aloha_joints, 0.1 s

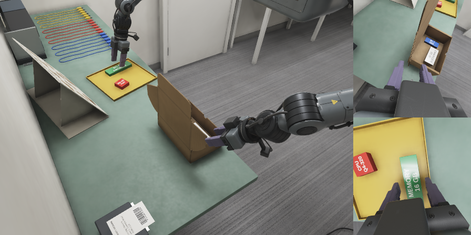R joints 49 64 -81 63 -42 1 74, 493 -559 874, 27 6 -96, 22 -98 0, 61. L joints 60 64 -84 101 -37 13 53, 490 214 1024, 22 -67 -71, -94 -34 3, 40. Torso joints 572. Base. Camera 891 580 1622, -41 -59 -70, -84 54 3
[1.050, 1.123, -1.467, 1.769, -0.647, 0.223, 0.924, 0.43, 0.859, 1.114, -1.409, 1.101, -0.728, 0.024, 1.296, 0.65, 0.572, 0.000, 0.000, 0.000]

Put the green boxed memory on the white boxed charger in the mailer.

[1.050, 1.123, -1.467, 1.769, -0.646, 0.222, 0.925, 0.43, 0.832, 1.067, -1.412, 1.029, -0.695, 0.040, 1.283, 0.62, 0.572, 0.000, 0.000, 0.000]
